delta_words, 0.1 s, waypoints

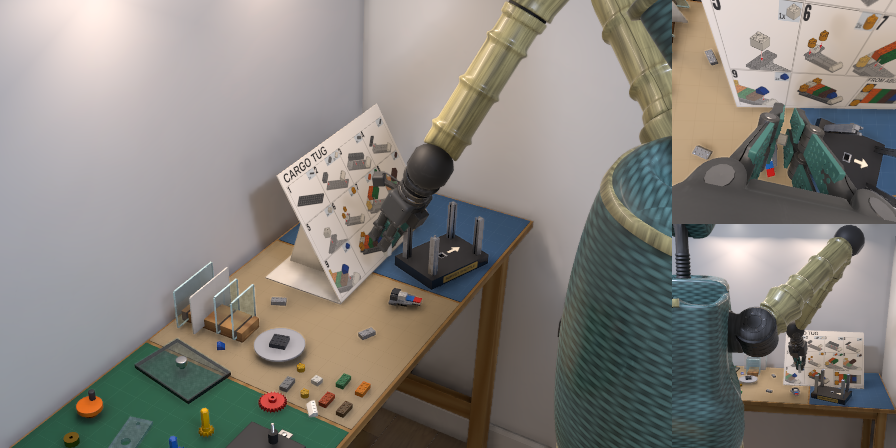R 98 979 1576, -33 88 34, 72 0 69, 11. Base. Camera 1116, 0 52 86, 100 0 0

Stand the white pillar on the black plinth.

R right 60 up 5 away 50 tipaway 0 close 5 B499500500
